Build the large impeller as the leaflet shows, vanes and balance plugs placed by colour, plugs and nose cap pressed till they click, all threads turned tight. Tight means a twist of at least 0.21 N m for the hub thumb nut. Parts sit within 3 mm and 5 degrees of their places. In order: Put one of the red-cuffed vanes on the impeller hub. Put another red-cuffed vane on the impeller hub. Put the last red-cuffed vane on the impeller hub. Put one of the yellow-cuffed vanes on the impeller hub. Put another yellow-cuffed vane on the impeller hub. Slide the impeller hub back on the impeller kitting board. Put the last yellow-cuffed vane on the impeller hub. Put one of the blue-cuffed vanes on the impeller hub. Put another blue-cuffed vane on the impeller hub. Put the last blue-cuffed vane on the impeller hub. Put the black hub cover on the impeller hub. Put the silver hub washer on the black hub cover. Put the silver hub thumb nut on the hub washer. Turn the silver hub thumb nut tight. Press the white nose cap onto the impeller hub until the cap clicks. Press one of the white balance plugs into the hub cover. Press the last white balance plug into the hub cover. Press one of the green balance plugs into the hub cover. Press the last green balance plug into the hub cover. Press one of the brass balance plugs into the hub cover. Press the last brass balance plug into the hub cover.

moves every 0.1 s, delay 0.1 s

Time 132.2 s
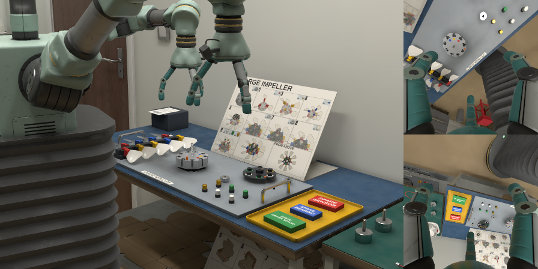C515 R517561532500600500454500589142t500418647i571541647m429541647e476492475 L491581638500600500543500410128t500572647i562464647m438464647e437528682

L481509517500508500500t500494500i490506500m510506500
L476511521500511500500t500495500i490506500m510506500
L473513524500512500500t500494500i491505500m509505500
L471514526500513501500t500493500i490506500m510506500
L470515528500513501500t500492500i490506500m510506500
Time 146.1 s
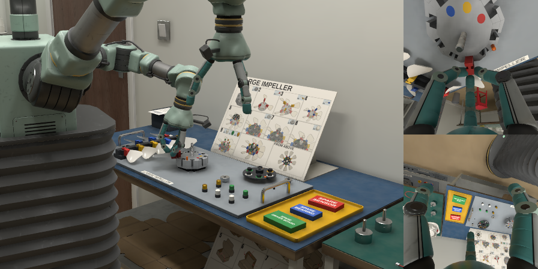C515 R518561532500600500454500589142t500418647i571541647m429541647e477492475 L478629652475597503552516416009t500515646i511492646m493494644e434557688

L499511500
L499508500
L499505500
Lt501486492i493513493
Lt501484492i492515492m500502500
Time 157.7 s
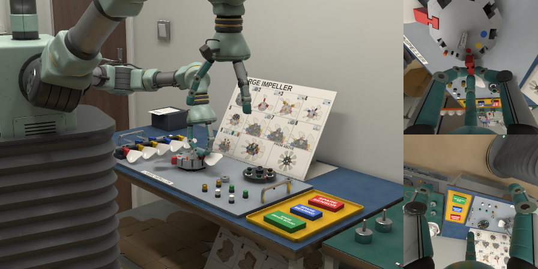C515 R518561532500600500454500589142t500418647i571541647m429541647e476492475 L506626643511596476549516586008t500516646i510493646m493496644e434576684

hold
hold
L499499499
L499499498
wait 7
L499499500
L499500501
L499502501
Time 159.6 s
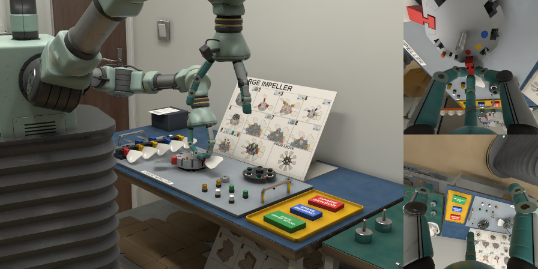C515 R518561532500600500454500589142t500418647i571541647m429541647e476492475 L506629642511596476549516586008t500516646i510493646m493496644e434578683

L498510500
L499508500
hold
hold
Lt501485492i490515491m500502500
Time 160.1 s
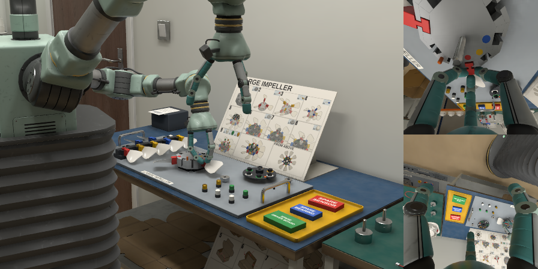C515 R517561532500600500454500589142t500418647i571541647m429541647e476492475 L506632642512596476549516586008t500516646i510493646m493496644e434580683

Lt501483491i489516489m501503499
Lt501483491i487517488m503504498
L498501501t501483491m502504498
Lt501487494i489510492m502503499
L498501501t500496498i497505498m501501500
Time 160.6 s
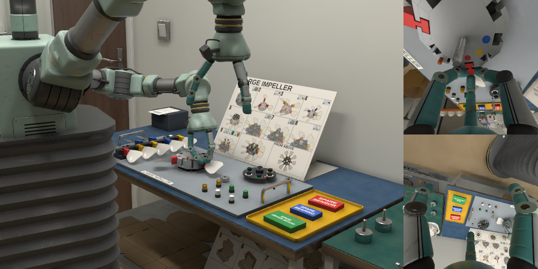C515 R518561532500600500454500589142t500418647i571541647m429541647e477492475 L506632642511596476549516586007t500515646i509493645m493496644e434580683

Lt500501500i501500500m499500500
L498501500t500502500i503500500m498499500
Lt500503500i504499500m496498500
Lt500504499i505499500m496497500
L499498499t500505500i509497502m492495502
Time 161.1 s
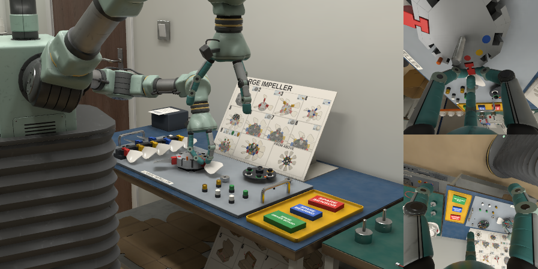C515 R518561532500600500454500589142t500418647i571541647m429541647e477492475 L506633642511596476549516586012t500519646i510491644m491495644e434580683

L499488500t500502501i511497503m492495502
L498475500t500500501i511498503
L490460504501501500500i509499501m496498501
L480453509502501501500i503500501
L461458518504501502500i498501500
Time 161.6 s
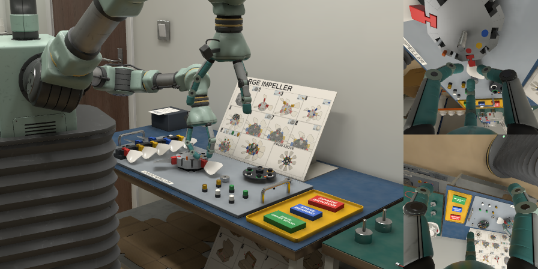C515 R518561532500600500454500589142t500418647i571541647m429541647e476492475 L505626643511596476549515586029t500522647i523488647m482490646e434577684

L444469525505501502500
L430482532506501503500i497501499m499499500
L422491536507501503500
L419496537507501504500
L418498537507501504500
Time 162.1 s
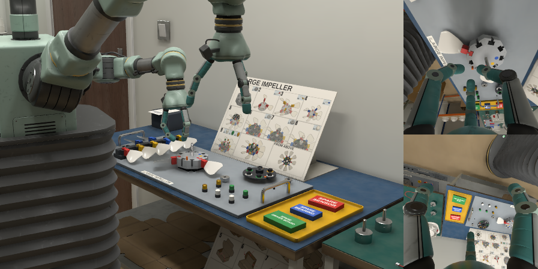C515 R517561532500600500454500589142t500418647i571541647m429541647e476492475 L483616653509598484550510586028t500522647i520489647m481489646e420569696

L418499537507501504500
L419501537507501504500
L424506534507501504500
L432513530506501504500
L450523522505501503500
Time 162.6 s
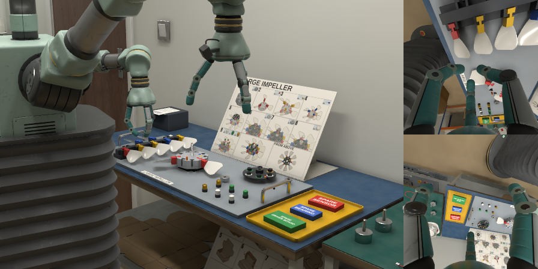C515 R517561532500600500454500589142t500418647i571541647m429541647e477492475 L452617668504600493551504586028t500522647i519489646m481489646e392565707

L467529514
L483528507
L493523503
hold
L499506500
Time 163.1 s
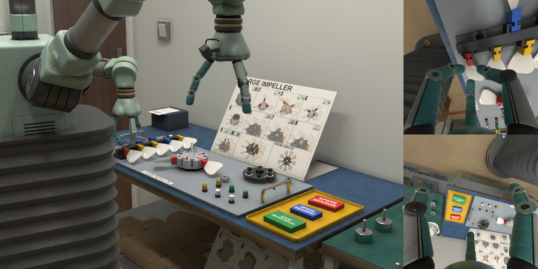C515 R517561532500600500454500589142t500418647i571541647m429541647e477492475 L441628673502600496551502586028t500522647i519489646m481489646e378567708

L499501499
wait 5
L500499499
hold
hold
L500499499
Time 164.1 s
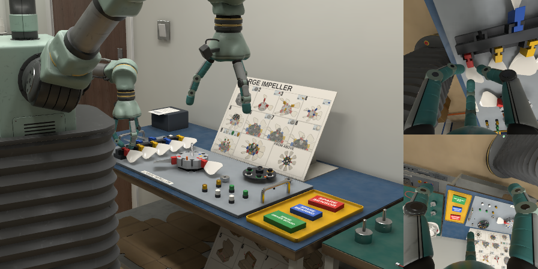C515 R517561532500600500454500589142t500418647i571541647m429541647e477492475 L441628673502600496551502586028t500522647i519489646m481489646e378567708

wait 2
L498506500
L497512500501499501500
L496516500
L497515500
L498510500
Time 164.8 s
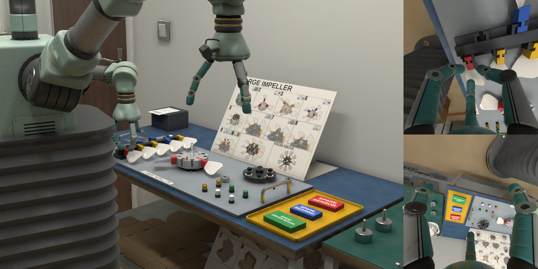C515 R517561532500600500454500589142t500418647i571541647m429541647e477492475 L441631673501600497551502586028t500522647i519489646m481489646e378569708

hold
hold
hold
hold
Lt500494500i496502500m504502500
hold
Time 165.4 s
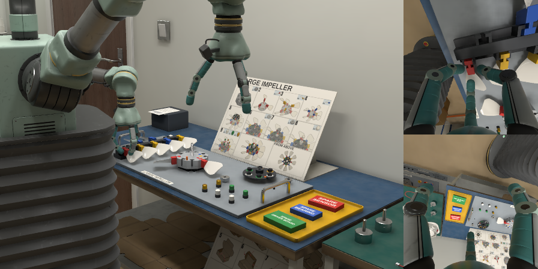C515 R517561532500600500454500589142t500418647i571541647m429541647e477492475 L440634673501600497550502586028t500521647i519489646m481489646e378570708

Lt500494500i496502500m504502500
Lt500499500i496502500m504503500
Li496502500m504503500
Lt500500499i495503500m504503500
Lt500495498i496502498m503502498
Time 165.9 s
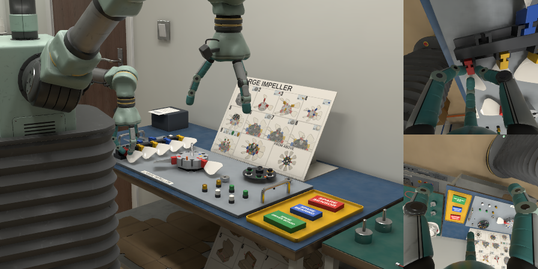C515 R517561532500600500454500589142t500418647i571541647m429541647e477492475 L440634673501600497551502586017t500517647i514492647m486492647e378570708

Lt500489496i490506494m510506494
Lt500484492i484509489m515509490
Lt500488494i488508492m509507494
Lt500488494i490509493m501505499
Li491510493m498504501
Li491511493
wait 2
L500488499t500487493i492512493m497503501
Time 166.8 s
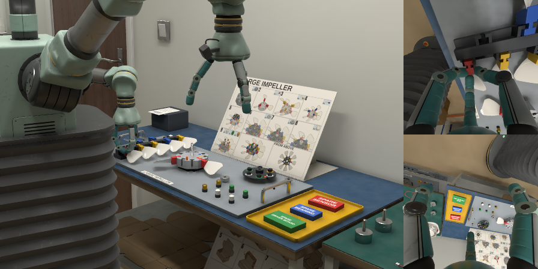C515 R517561532500600500454500589142t500418647i571541647m429541647e477492475 L440634673501600497550502586007t500515647i510492645m495495642e378570708

L501477499500499500500
L508463499499492499500m496503502
L517457499498481499500
L535462499497464497500
L550472498496448496500t501486493i492513493
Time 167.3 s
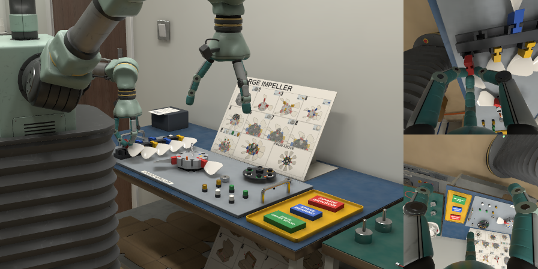C515 R517561532500600500454500589142t500418647i571541647m429541647e477492475 L442625673502600497545502590008t500515646i510492645m494495643e380567708

L561484498496438495500t501485492i491514492m499503500
L566492497496432494500t501484491i490515490m500504499
L567497497497430493500t501483490i488517489m502505498
L568499496499430492500t501483491
L568499496500430492500t501483491e560513476
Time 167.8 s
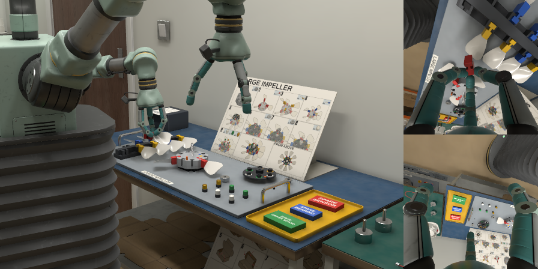C515 R518561532500600500454500589142t500418647i571541647m429541647e477492475 L465619672511599497469507595008t500514646i510492645m494495643e396571705

L568498496502430492500t501483491i488518489
L565499496503432493500
L561502496504437493500t501483490m501504499
L549508497504449495500
L535514498503462496500
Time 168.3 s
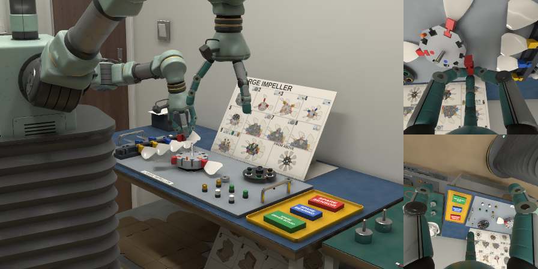C515 R517561532500600500454500589142t500418647i571541647m429541647e477492475 L492619672516598513406511533007t500514646i510492645m494495643e420575694

L520516499502477498500t501483491i489519489m500504500
L509515500t501482490
Lt501487493i493513493m497502501
L499505500t501487494
Lt501487494
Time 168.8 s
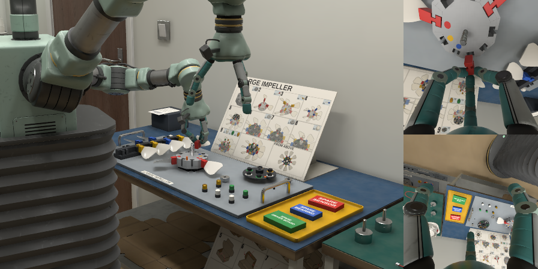C515 R517561532500600500454500589142t500418647i571541647m429541647e476492475 L501624671513597521401514500007t500515646i510492645m494495644e429577688

Lt501486493i492514493
Lt501485492
hold
hold
hold
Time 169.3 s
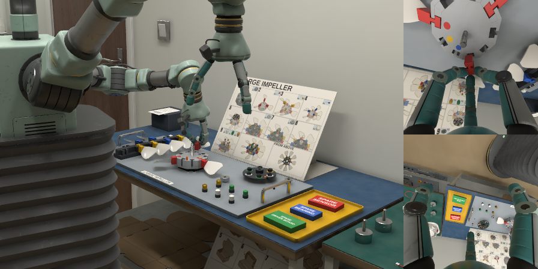C515 R518561532500600500454500589142t500418647i571541647m429541647e476492475 L501625671513597521401514500009t500515646i510492645m492495644e429578687

hold
L498498501
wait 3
L498501501500500499500
L498503501501501498500
L498504501
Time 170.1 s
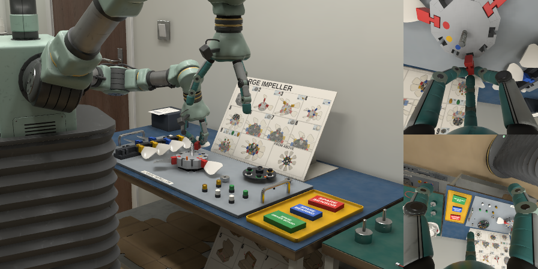C515 R517561532500600500454500589142t500418647i571541647m429541647e476492475 L501625672514597521401514500009t500515646i510492645m492495644e429578688

hold
hold
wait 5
L499499501
L499500501500499499500
L499502501m499501500
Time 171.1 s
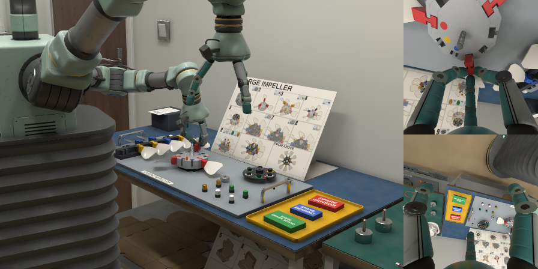C515 R517561532500600500454500589142t500418647i571541647m429541647e476492475 L501626672515596521401515501009t500515646i510492645m492495644e428578688

L499504500
L498507500500500500500
L498509500
L498511500
L499512500
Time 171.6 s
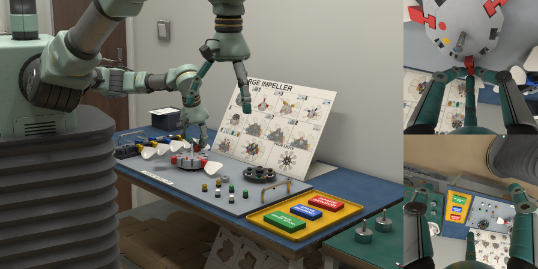C515 R517561532500600500454500589142t500418647i571541647m429541647e476492475 L501628672516596522401516500009t500514646i511492645m492495644e428580688

L499510500
L499508500
hold
L499502500
Lt501484492i492515492m500502500
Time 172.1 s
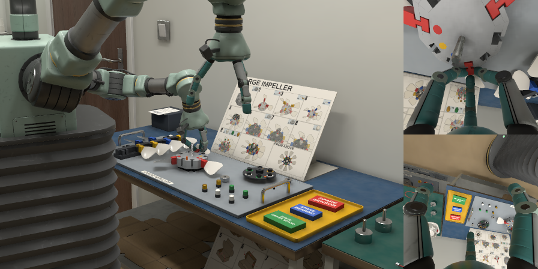C515 R517561532500600500454500589142t500418647i571541647m429541647e476492475 L501632672516596522401516500009t500514646i510492645m492495644e427582687

Lt501483491i490516491m502503500
Lt501483490i489517489m503504498
Lt501483490
Lt501487493i489510492m502503498
L498501500t500495498i497505498m500501500
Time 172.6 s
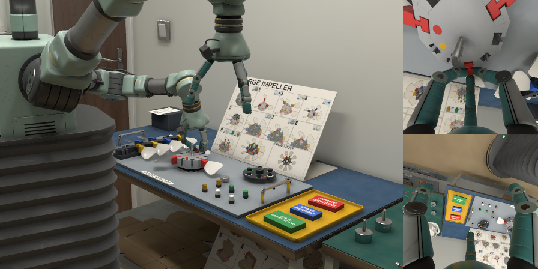C515 R517561532500600500454500589142t500418647i571541647m429541647e477492475 L501632672516596521401516500008t500514646i510492645m493495644e427582687

L498502500t500501500i501500500m499499500
Lt500502500i503500500m497499501
Lt500503500i504499501m496498501
L499500500t500504500i505499501m495498501
L499497501t500505500i509498501m492496501
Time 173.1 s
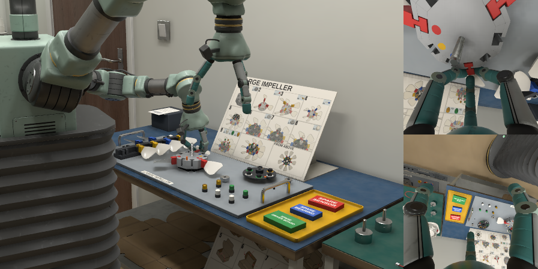C515 R517561532500600500454500589142t500418647i571541647m429541647e477492475 L501633672516596521401516500012t500517646i510490645m491494644e427582687

L499487501500501500500i511498502m493496502
L498475503500504500500i511499502m494497501
L493467514498521501500i508500501m496498501
L488467528497540503500i503501500
L482475542496558505500i498501500e466470531
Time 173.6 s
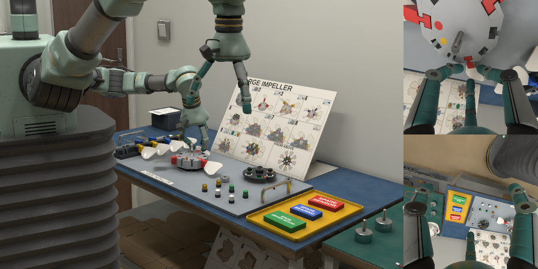C515 R518561532500600500454500589142t500418647i571541647m429541647e476492475 L501628673516597520401516505029t500522646i522488647m482489646e427579689

L480485548497567506500i496501500e466464530
L480493549498570507500e473466523
L482496547498569507500i498500500e482471515
L483497545500567507500e490474509
L483498544501566506500e498474505
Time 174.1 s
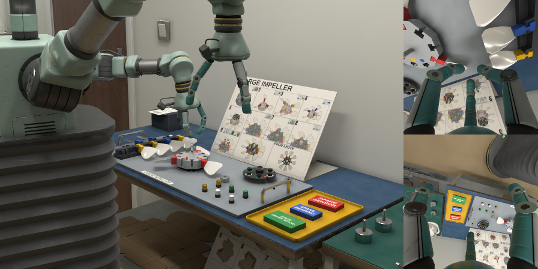C515 R517561532500600500454500589142t500418647i571541647m429541647e476492475 L493622691515599500444509582028t500522646i519489647m481489646e414564700

L483498544503566506500e503475501
L482498545504567505500e506477500
Re503500503 L483502542504563505500
L485509535504554504500
L489512525504540502500
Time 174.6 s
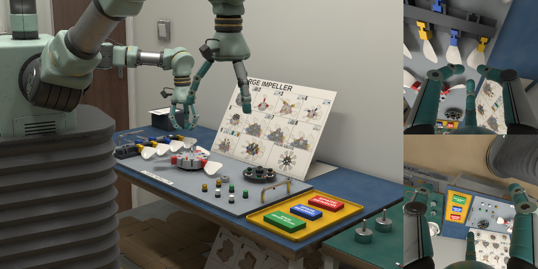C515 R517561532500600500454500589142t500418647i571541647m429541647e476492475 L487623707505600495519504598028t500522646i519489647m481489646e414557701

L493514514503524501500
L496514506
hold
hold
L499500500
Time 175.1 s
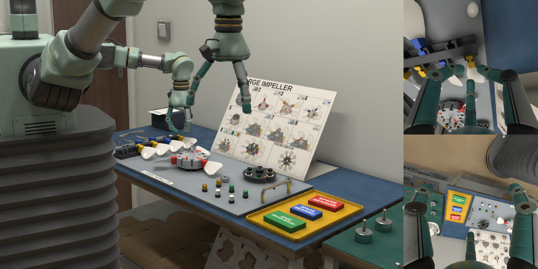C515 R517561532500600500454500589142t500418647i571541647m429541647e477492475 L485628713501600496551502586028t500522646i519489647m481489646e415557700

hold
hold
L500506499
L500513498501499500500
L501517498
L500515498
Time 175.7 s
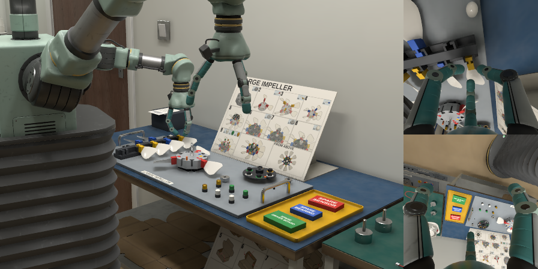C515 R517561532500600500454500589142t500418647i571541647m429541647e477492475 L485630713501600497552502586028t500522646i519489647m481489646e416558700

L499510499
hold
hold
hold
hold
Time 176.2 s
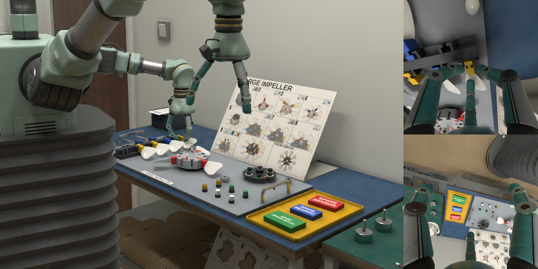C515 R517561532500600500454500589142t500418647i571541647m429541647e477492475 L485634713501600498551501586028t500522646i519489647m481489646e416561700

hold
hold
L499499499
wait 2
Lt500495500i496503500m504502500
hold
Lt500495500i495503500m504503500
Lt500495500i495503500m504503500
Lt500497500i495503500m504503500
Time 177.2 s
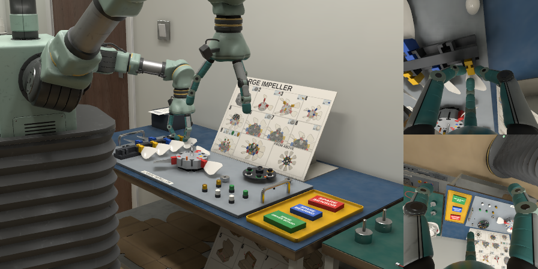C515 R517561532500600500454500589142t500418647i571541647m429541647e477492475 L485634713501600498551501586019t500517647i515492647m485491646e416561700

Lt500501500i499500500m501502500
L499499499t500494497i493504496m507505496
Lt500487494i486509491m513509492
Lt500483491i481511487m518511488
Lt500484492i483511489m512509492
Lt500486493i487511491m502505499
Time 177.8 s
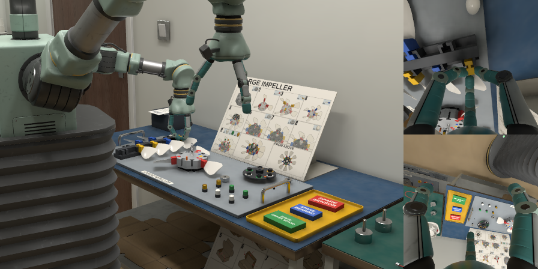C515 R517561532500600500454500589142t500418647i571541647m429541647e477492475 L485634713501600497551502586007t500515646i509492645m495495642e416561700

Lt500486493i488512492m501505500
Lt500485492i488513491
Lm501506499
Lt500484492i488514490
Li487515490
Li487515489
L499493500t501483491i487516489m501507499
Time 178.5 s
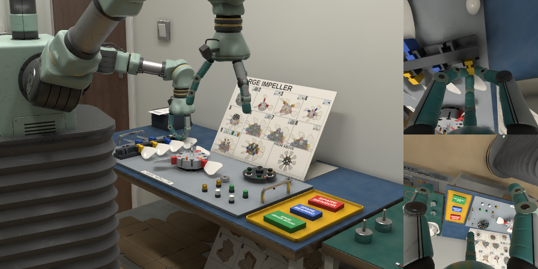C515 R517561532500600500454500589142t500418647i571541647m429541647e477492475 L485634713501600497551502586007t500516647i509493645m496495642e416561700

L499484500t501483491
L501471496500499500500
L503460490499496500500t501483491i487517488m500506499
L509458476498492499500
L516465459496486498500
